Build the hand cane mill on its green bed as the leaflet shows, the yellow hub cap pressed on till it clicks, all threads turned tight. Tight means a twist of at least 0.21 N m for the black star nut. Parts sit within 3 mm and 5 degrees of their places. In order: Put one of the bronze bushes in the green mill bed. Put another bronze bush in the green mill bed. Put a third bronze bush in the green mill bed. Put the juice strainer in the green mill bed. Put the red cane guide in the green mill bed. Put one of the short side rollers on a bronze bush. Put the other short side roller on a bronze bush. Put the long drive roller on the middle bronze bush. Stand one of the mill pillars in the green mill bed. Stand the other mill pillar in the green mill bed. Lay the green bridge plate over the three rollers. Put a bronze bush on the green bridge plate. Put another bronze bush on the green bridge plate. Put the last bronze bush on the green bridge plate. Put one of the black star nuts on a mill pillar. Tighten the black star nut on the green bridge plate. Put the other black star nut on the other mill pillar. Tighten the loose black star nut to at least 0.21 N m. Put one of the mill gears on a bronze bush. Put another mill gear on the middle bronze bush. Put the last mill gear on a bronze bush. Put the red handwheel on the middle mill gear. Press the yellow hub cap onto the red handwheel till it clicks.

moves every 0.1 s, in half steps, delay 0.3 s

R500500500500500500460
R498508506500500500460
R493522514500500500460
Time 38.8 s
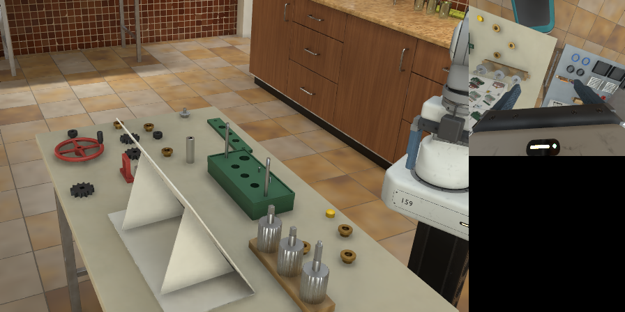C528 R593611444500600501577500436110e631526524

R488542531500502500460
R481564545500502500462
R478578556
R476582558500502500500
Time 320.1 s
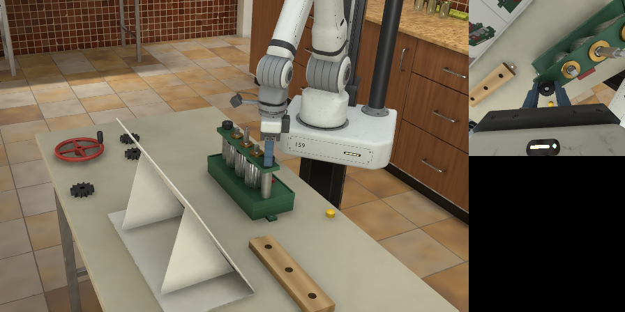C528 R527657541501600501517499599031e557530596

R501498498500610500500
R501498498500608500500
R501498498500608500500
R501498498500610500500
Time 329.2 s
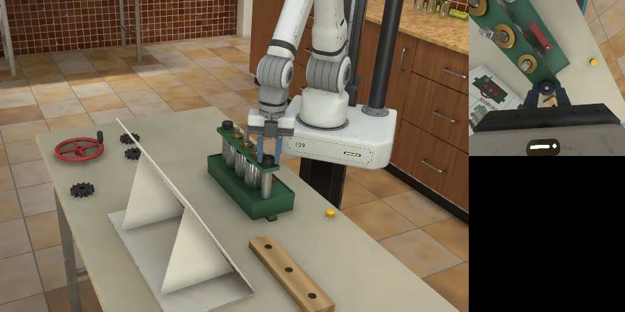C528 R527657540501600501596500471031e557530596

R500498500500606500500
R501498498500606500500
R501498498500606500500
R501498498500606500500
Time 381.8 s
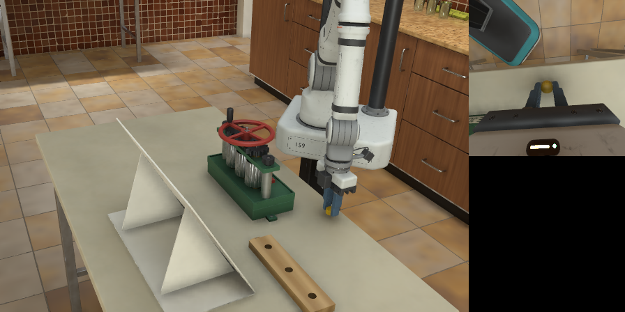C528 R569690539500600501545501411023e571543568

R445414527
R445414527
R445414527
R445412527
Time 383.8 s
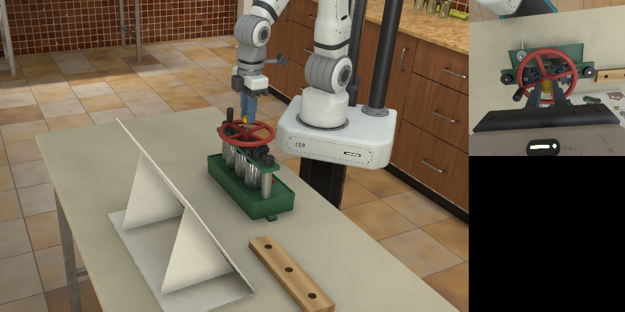C528 R514640566501600501545501411023e565525618

R500512500
R500524500
R500524500
R500516500
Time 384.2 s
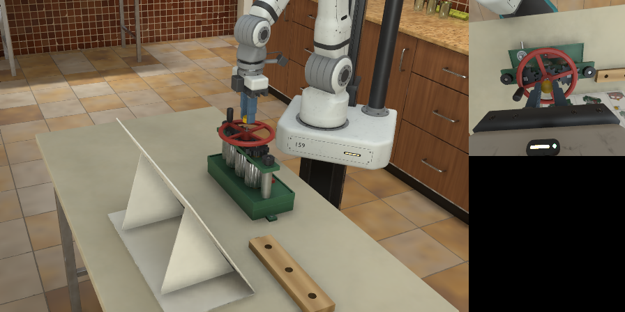C528 R514640566501600501545501411023e565525618

R500512500
R500510500
R500506500
R500502500
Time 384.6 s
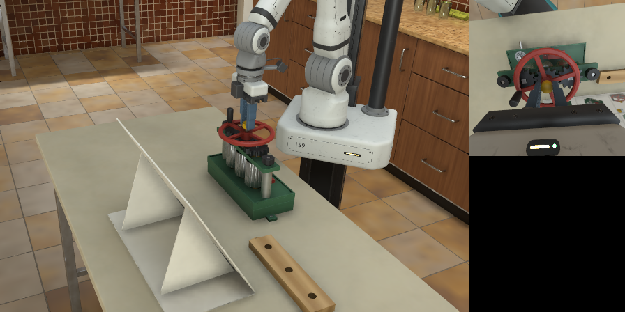C528 R514645566501600501545501411023e563525615

hold
hold
R500504500
R500508500
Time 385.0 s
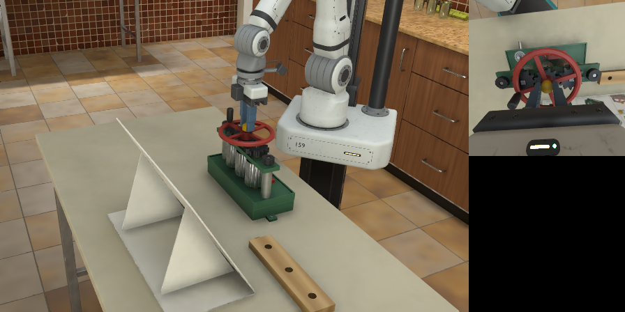C528 R514646566501600501545501411023e562525615

R500512500
R500516500
hold
hold
hold
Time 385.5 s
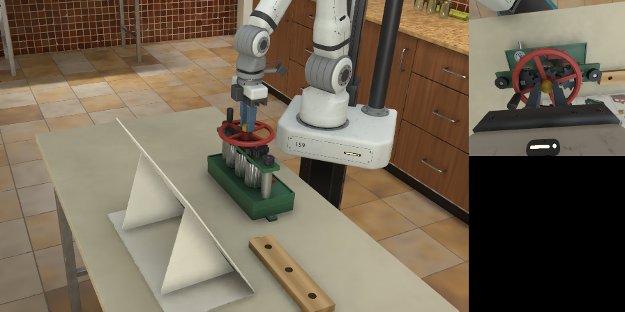C528 R514647566500600501545501411023e562525614

R500502500
R500496500
R500494500
hold
hold
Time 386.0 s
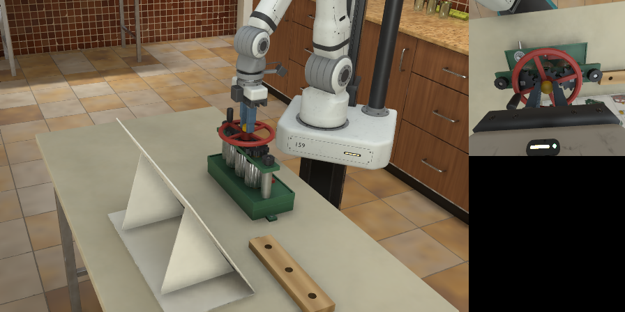C528 R514647566501600501545501411023e562525614

R500494500500498500510
R500494500500498500509
R500494500500500500500
hold
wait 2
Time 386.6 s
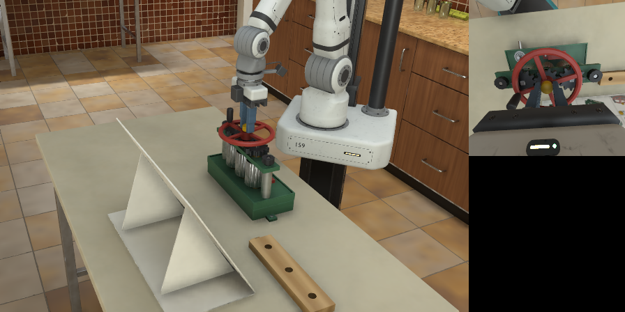C528 R513647566501600501545501411027e562525614

R500482500
R500458500
R500432500
R500416500
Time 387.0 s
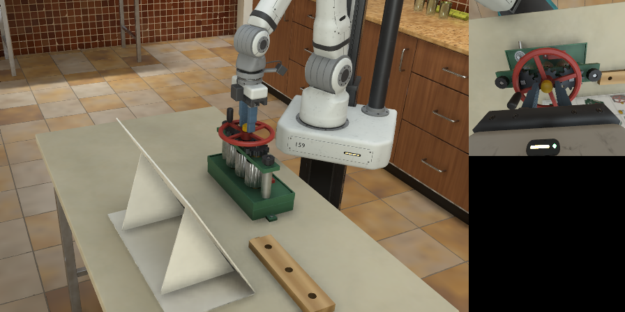C528 R514646566501600501545501411032e562525614

R500406500
R500408500
R500426500
R500448500
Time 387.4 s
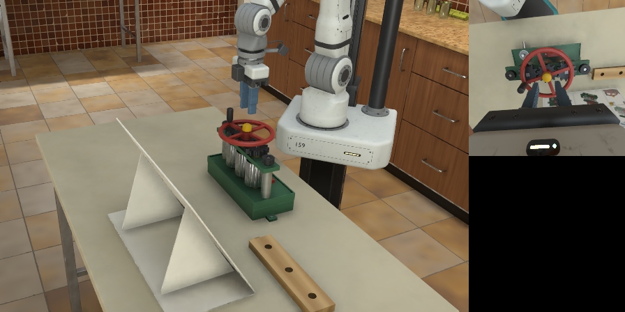C528 R513631566501600501545501411032e568524621

R500472500
hold
hold
hold
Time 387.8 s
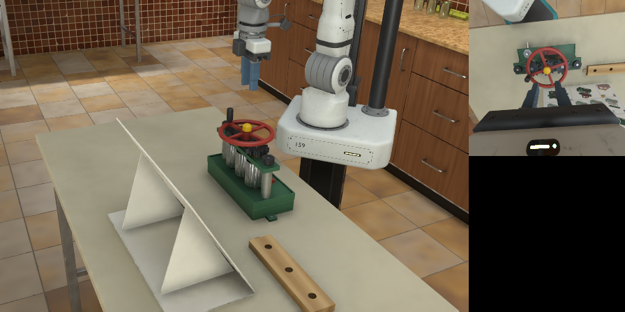C528 R513617566501600501545501411032e574524627

hold
hold
hold
hold
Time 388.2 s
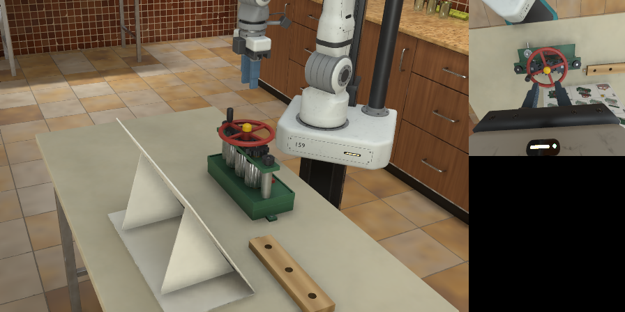C528 R513616566501600501545501411032e574524627

hold
hold
hold
hold
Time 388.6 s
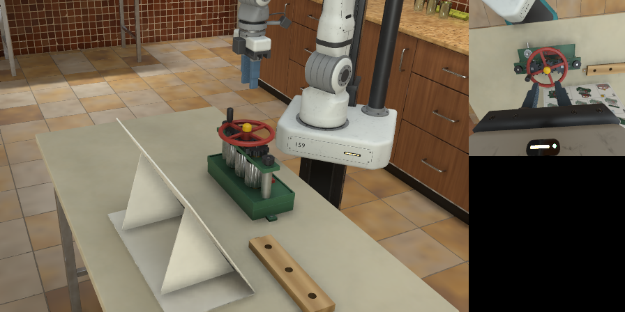C528 R513616566501600501545501411032e574524627

done
